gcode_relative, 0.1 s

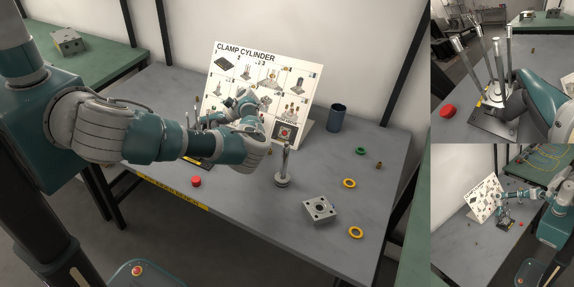R 446 -84 40, -66 3 -75, 1 100 3, 63, tips 15 8 124, 24 86 125, 6 86 126, -10 43 56, -22 42 51. Base. Camera -184 -584 771, 61 42 -67, 53 -85 -6

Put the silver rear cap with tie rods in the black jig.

G91 G1 X-0.2 Y-0.1 Z2.0 A0.0 B0.0 C0.0 S48.2
